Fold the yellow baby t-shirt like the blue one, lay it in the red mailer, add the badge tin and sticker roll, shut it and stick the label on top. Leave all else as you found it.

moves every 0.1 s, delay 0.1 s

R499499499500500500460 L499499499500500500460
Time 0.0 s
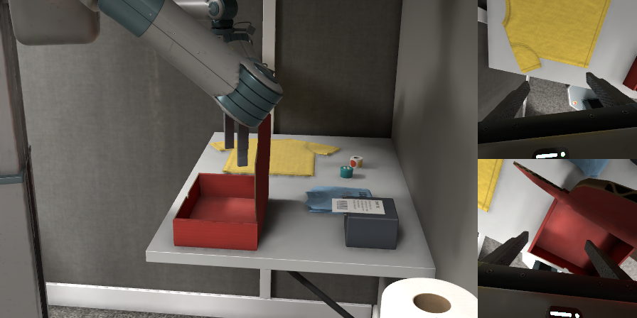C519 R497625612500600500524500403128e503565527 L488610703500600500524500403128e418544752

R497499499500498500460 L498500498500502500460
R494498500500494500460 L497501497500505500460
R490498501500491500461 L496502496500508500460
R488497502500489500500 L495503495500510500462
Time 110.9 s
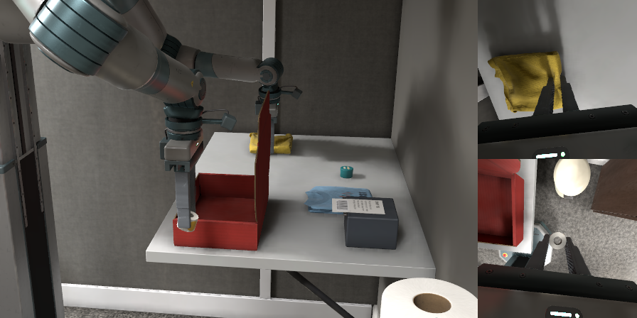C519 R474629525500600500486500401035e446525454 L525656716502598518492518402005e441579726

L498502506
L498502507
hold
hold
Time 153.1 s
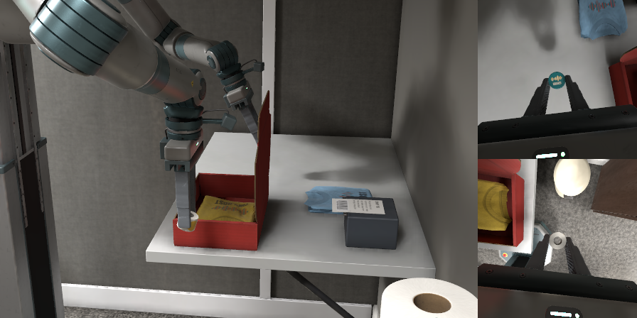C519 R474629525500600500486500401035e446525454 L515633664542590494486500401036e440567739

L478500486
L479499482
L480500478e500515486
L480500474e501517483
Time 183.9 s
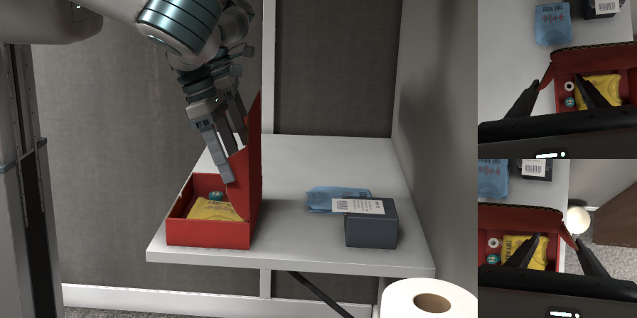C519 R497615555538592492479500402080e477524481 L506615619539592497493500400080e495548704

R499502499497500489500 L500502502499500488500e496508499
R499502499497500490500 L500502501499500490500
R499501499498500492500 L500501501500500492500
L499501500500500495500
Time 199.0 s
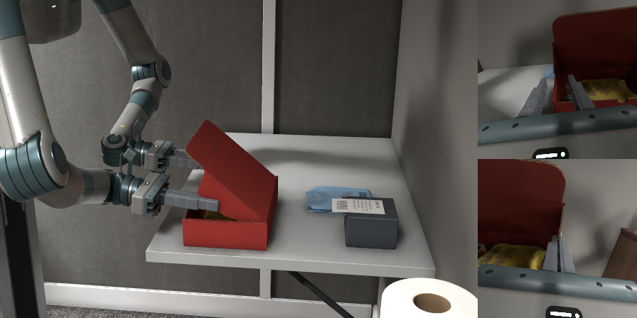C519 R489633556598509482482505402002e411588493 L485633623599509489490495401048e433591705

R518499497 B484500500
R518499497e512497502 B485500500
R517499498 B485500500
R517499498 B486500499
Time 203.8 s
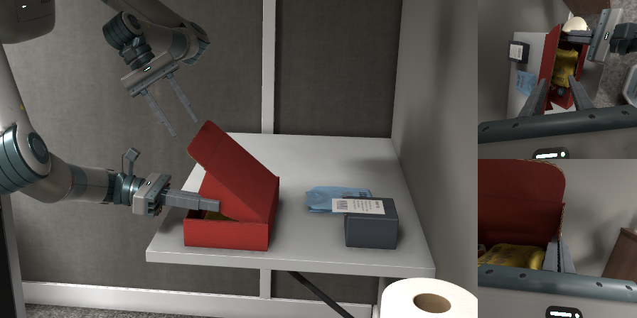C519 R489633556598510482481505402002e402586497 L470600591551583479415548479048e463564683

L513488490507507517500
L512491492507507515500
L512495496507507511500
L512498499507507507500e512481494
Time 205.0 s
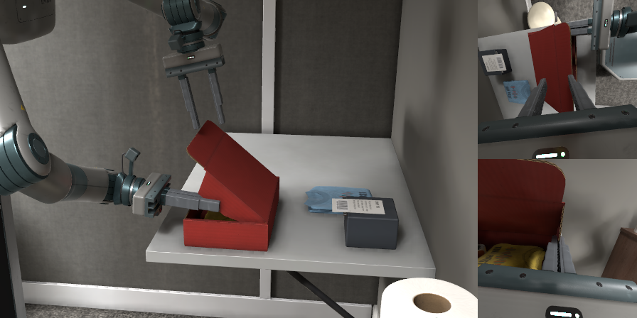C519 R489633556598510482481505402002e402586497 L483598588522597494403522510048e475547675

L505503503503503501500
L502501502
hold
hold
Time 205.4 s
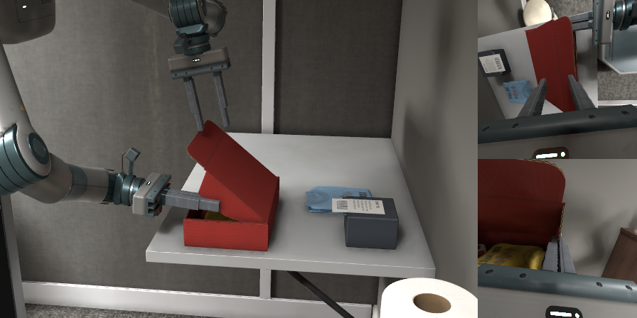C519 R489633556598510482481505402002e402586497 L485599589520598497403520514048e476545675

hold
L499501501
L499503501
L499505501
L499506501500500499500
L498506501
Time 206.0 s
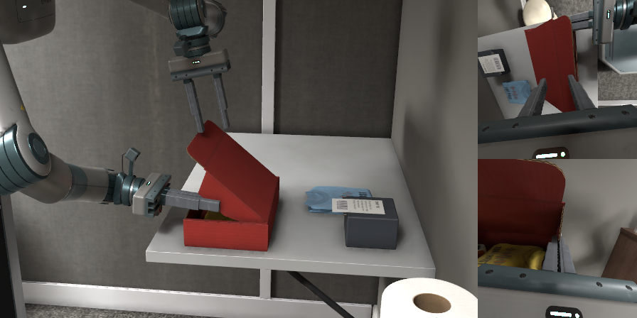C519 R489633556598510482481505402002e402586497 L485601589520598497403521514048e476546675

L498506501
L498506501
L498506501
L498507501
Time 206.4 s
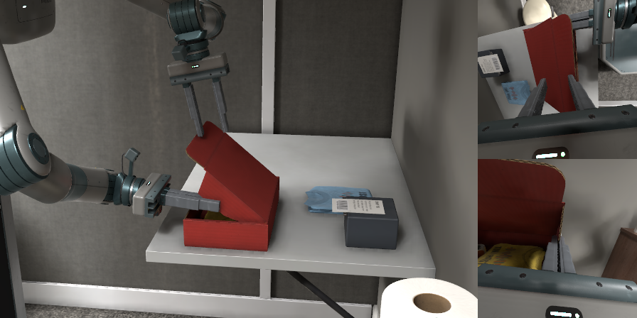C519 R489633556598509482481505402002e402586497 L485603589521598497403521514048e475548675

L497507501
L497508501
L496508501
L496508501
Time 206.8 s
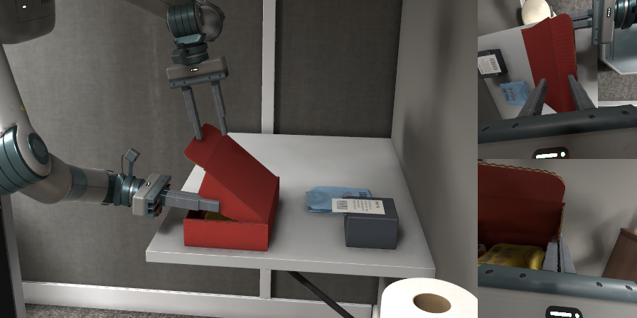C519 R489633556598509482481505402002e402586497 L484605589521598497403521514048e474548676

L496508501
L496508501
R499498501 L496509501
L497509501
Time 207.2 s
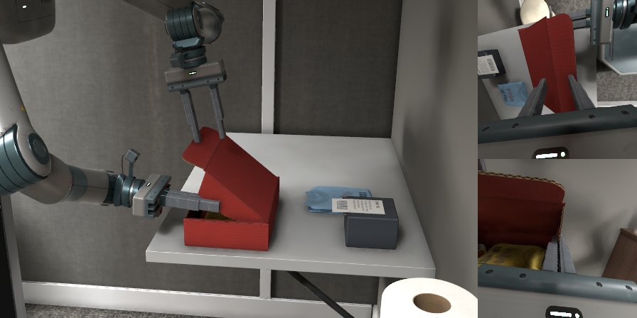C519 R489633556598509482481505402002e402586497 L483607590520598497403521514048e474550676

L498510501
L499509500
L499510500
L500509500
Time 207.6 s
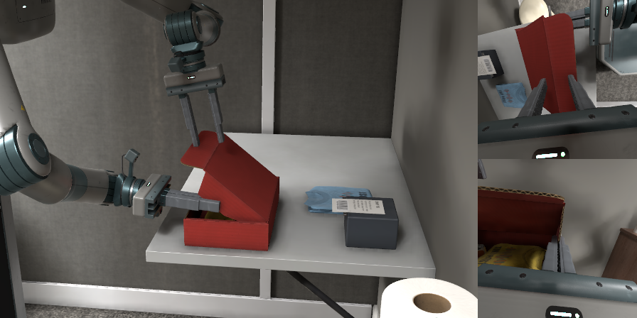C519 R489633556598509482481505402002e402586497 L482610590520598497403520514048e473551676

L500510500
L501509500
L501509500
L502508500
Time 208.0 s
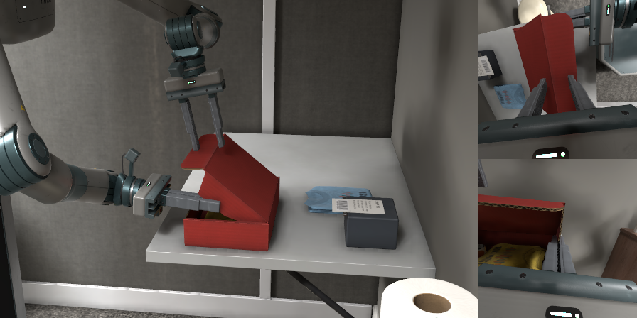C519 R489633556598509482481505402002e402586497 L482612589520598497403520514049e472552676

L503508500
L503508500
L504508500
L504508500
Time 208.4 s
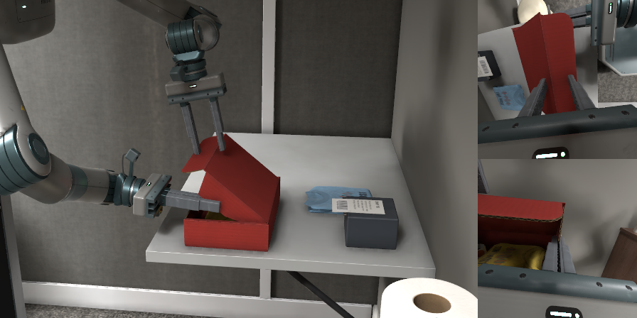C519 R489633555598509481481505402002e402586497 L483614589520598497403520514049e472553676

L504507500
L504506500
hold
L503503500
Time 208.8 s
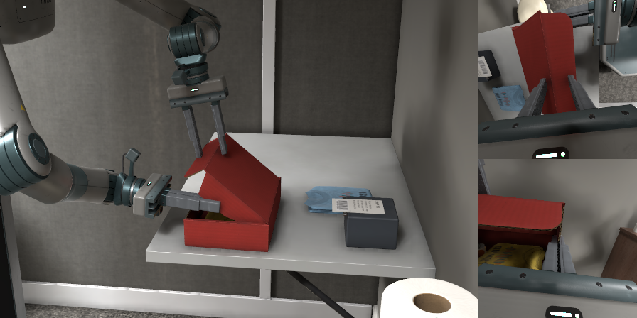C519 R489634555598510481481505402002e402586497 L484616589520598497403520514049e471554676

hold
hold
hold
hold
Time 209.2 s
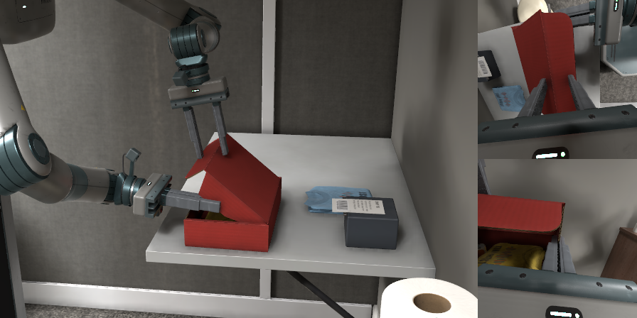C519 R489634555598510481480505402002e402586497 L484616589520598497403520514049e471554676

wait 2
L501502501
L502503501
L503504500
L504504500
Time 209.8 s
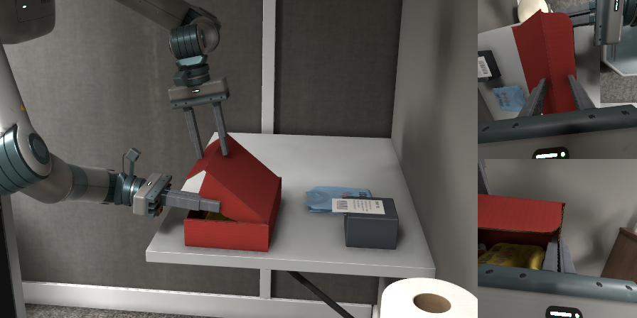C519 R489633555598510481480505402002e402586497 L485617589520598497403520514049e471554676

L504505500500499499500
L504505500
L505505500
L505505500500499500500
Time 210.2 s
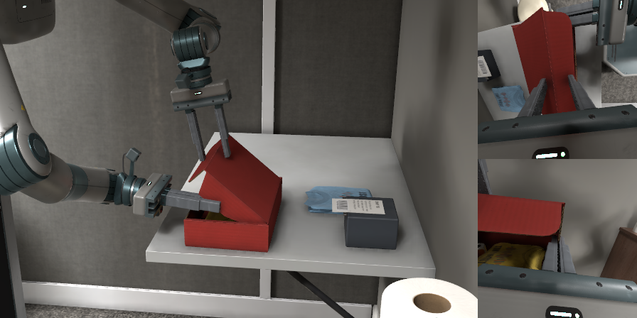C519 R490634555598510481480504402002e402586497 L486618589520598497403520514049e471554676

L506506500500499501500
L505506500
L505506500500500502497
L504505500
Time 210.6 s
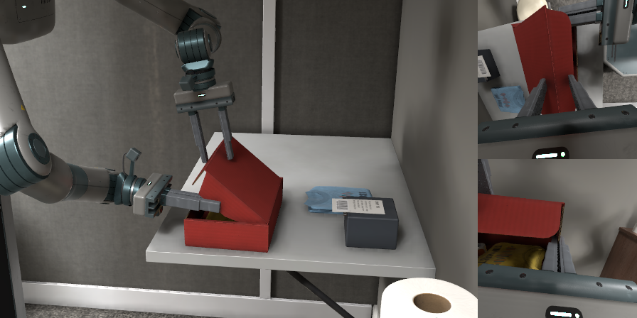C519 R490634555598510481480504402002e402586497 L488619589519598498403519514050e471554675

L504505500500499502500
hold
L502504500499499501500
hold
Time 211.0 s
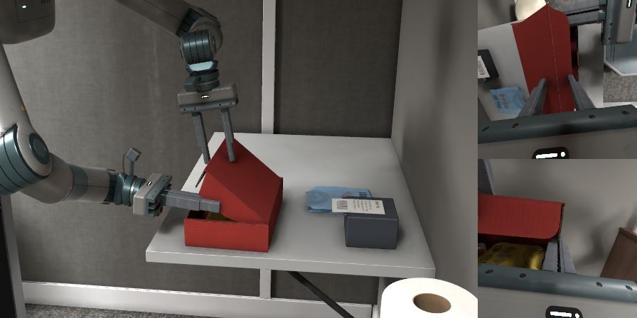C519 R490634555598510481480504402002e402586497 L489620589517599498402517514048e471554675

hold
R499499501500500500500
hold
hold
hold
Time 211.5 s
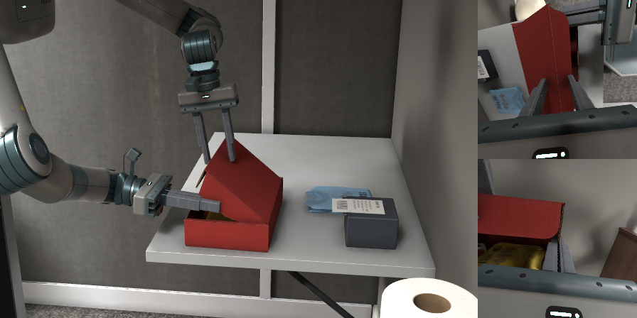C519 R490634555598510480480504402002e402586497 L489620589517599498402517514048e471554675

R499499500500500500500
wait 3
R499499501500500500520
hold
L500502501
hold
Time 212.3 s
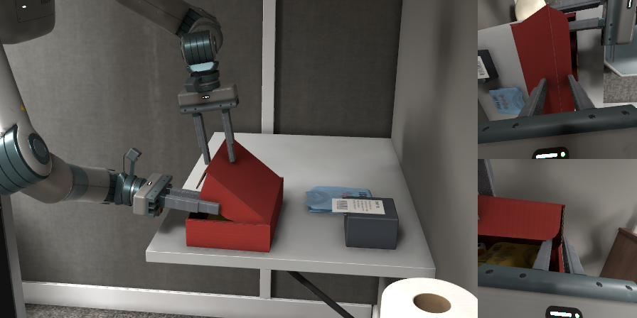C519 R490634555598510480480504402022e402586497 L489620589517599498402517514048e471554675

hold
hold
hold
hold
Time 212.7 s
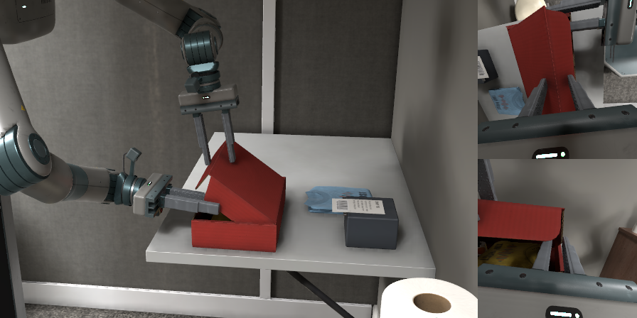C519 R490634555598510480480504402022e402586497 L489620589516599498402517514047e471554675

hold
R500499500500500500496
hold
hold
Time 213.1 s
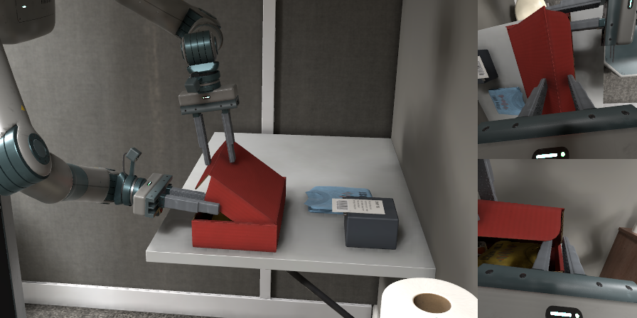C519 R490634555598510480480504402020e402586497 L489620589516599498402516513047e471554675

R499499501500500500496
hold
R499499501500500500496
hold
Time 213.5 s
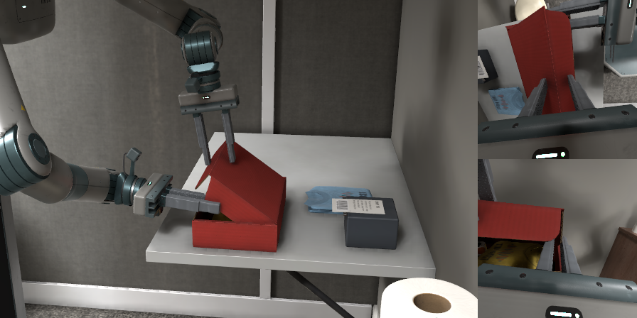C519 R490634555598510480480504402014e402586497 L489620589516599498402516513047e471554675

R499499501500500500497
hold
R499499501500500500497
hold
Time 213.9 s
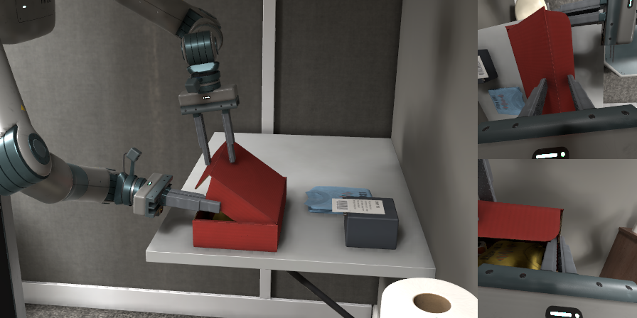C519 R490634555597510480480504402005e402586497 L489621589516599498402516513047e471554675

hold
hold
hold
R500499500499501500520
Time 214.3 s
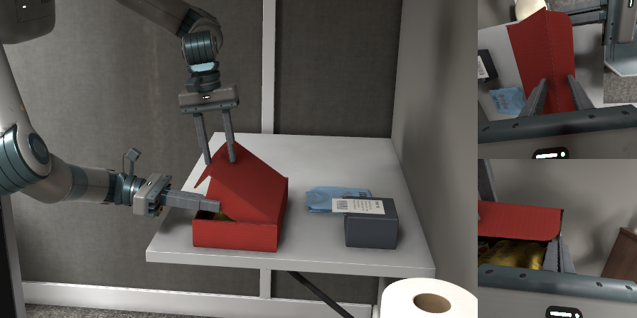C519 R490634555598510481481505402002e402586497 L489620589516599498402517513047e471554675

hold
R499499500500501500500
hold
hold
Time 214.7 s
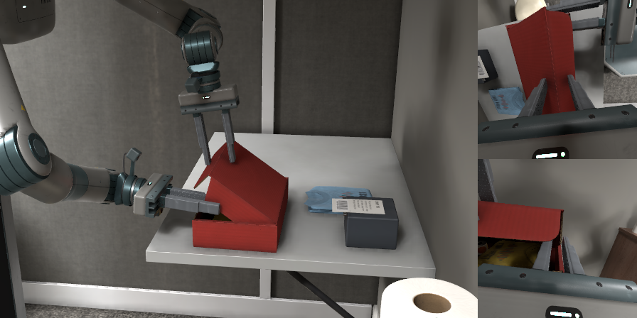C519 R490634555598510480480504402022e402586497 L489620589516599498402517513047e471554675

hold
R493499503501498499500
R486498505
R480498505
R479498504
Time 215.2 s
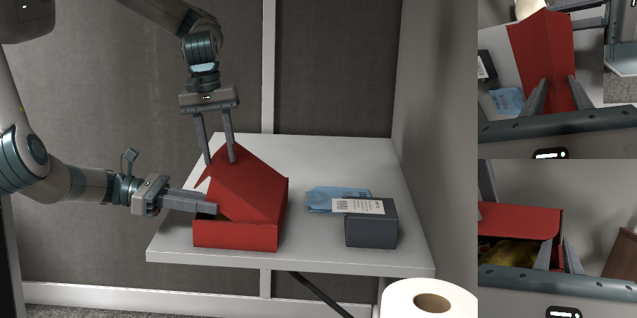C519 R488633556598510482481505402022e401586497 L489620589516599498402516513047e471554675

R479498504e493502498
R479498504e494501498
R480497503
R482498503500499500500
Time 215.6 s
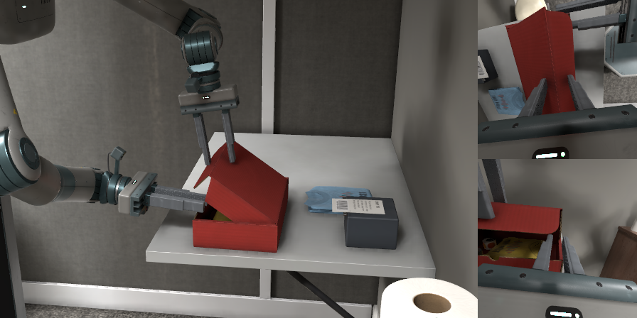C519 R480633557598509482481506402022e398587496 L489621589516599498402517513047e471554675

R484497503500499501500
R486498501500499502500
R488498496501499505500
R489498489503499509500
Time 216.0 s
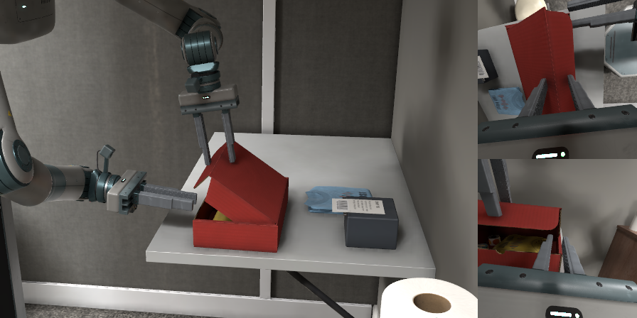C519 R475632558598511483482505402022e395588495 L489621589516599498402516513047e471554675

R489498479503498512500
R489498472504498513500e495475462
R489497469504498514500e496471460
R491497471504498515500e497468462
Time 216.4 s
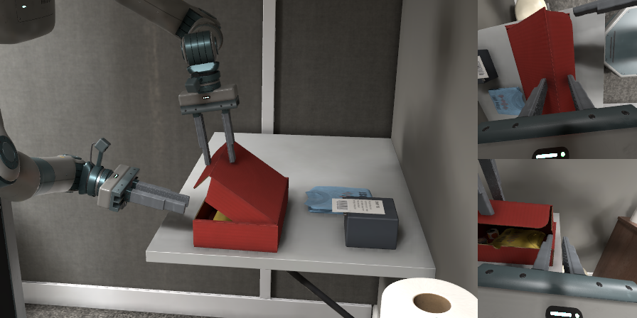C519 R471632552596524485483507402022e392582485 L489621589516599498402516513047e471554675

R497496474504498516500e500466464
R504495477504497517500e505464467
R513494479505497518500e512461469
R521492479505497519500
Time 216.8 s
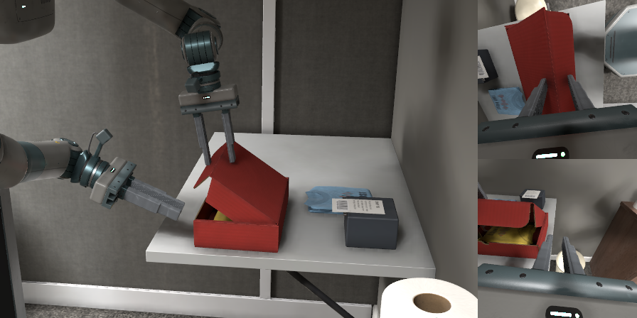C519 R470631542590543490485509402022e392570472 L489621589516599498402516513047e471554675

R530491479505497520500
R535491480505497520500
R539492483506497520500e531455485
R541494485506497521500
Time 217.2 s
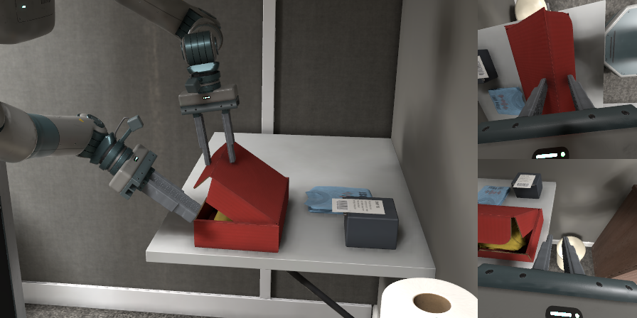C519 R479629534578563496486511402022e398556463 L489621589516599498402516513047e471554675

R541496489506497521500
R540498493505497520500
R543501497505497519500
R547503500505497519500e550472519
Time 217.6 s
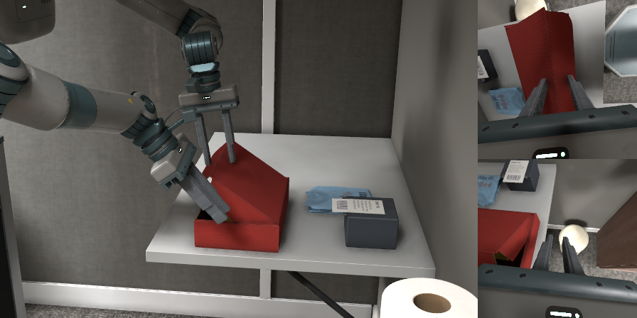C519 R496628529558581504487515402022e414540462 L489621589516599498402516513047e471554675

R550504502505497519500
R552503505505498519500
R550504508505498518500
R546504510505498517500
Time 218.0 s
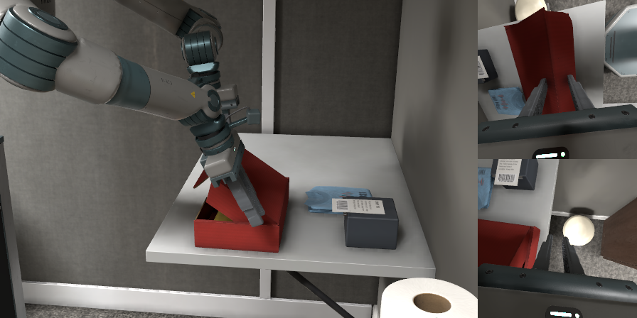C519 R512630529540591510487517402022e428533468 L489621589516599498402516513047e471554675

R537505513505498517500
R528505515504498516540
R517505518504498514540
R508506519503498512540
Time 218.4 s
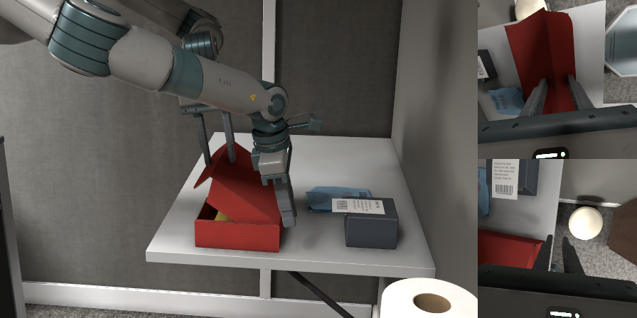C519 R527632532520597517485520403027e444532484 L489621589516599498402516513047e471554675

R503508521502499508540
R501510524501499505540
R501512527501499504518
R501513529e514510533
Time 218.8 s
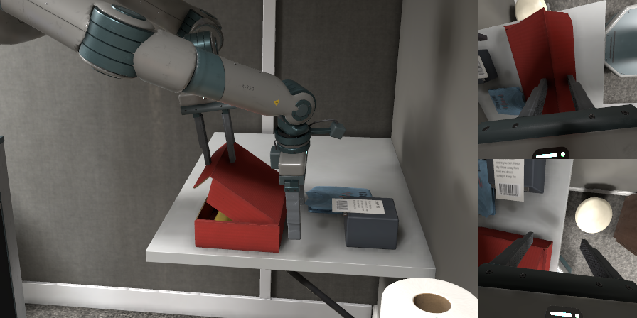C519 R529635539508598521485522404107e450536496 L489621589516599498402516513047e471554675

R501514530500500503500
R501514531500500503500
R501514531501500503500
R501514531501499502500
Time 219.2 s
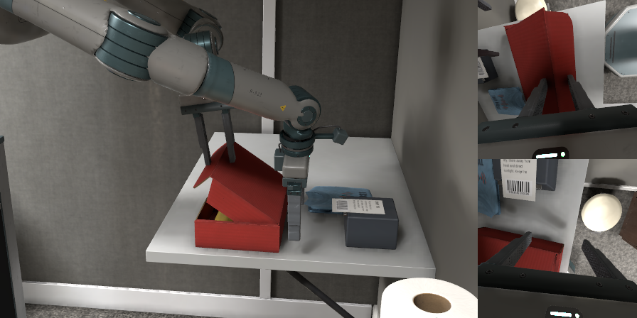C519 R530640550503598521484522404114e454539507 L489621589516599497402516513047e471554675

R501514529500499502500
R500514529500500502500
R500513527500500502500
R500511525501500502500
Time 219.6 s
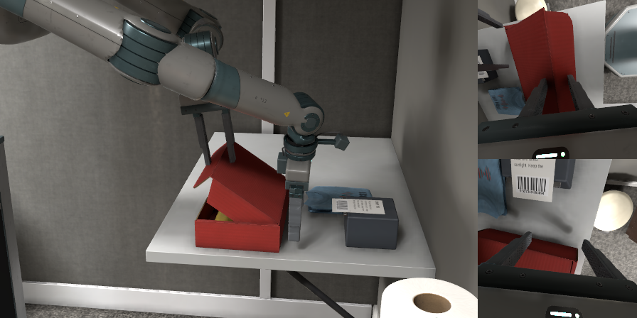C519 R531646561500597522484522404114e457545523 L489621589516599497402516513047e471554675

R499507517
hold
hold
hold
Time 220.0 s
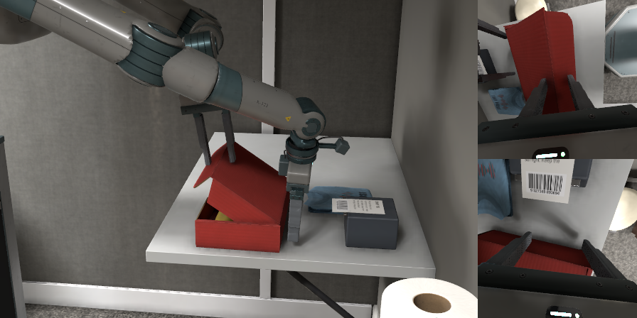C519 R531649567498597523484523404114e458546529 L489621589516599497402516513047e471554675

hold
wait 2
R498497500
hold
hold
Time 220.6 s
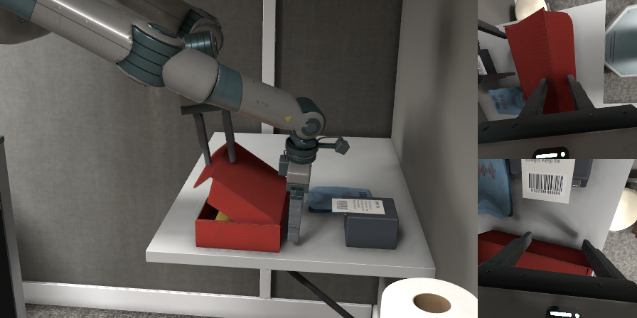C519 R531649567498597523484523404114e458546529 L489621589516599497402516513047e471554675

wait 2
R497499500
R495499501
R494499501
R493499501
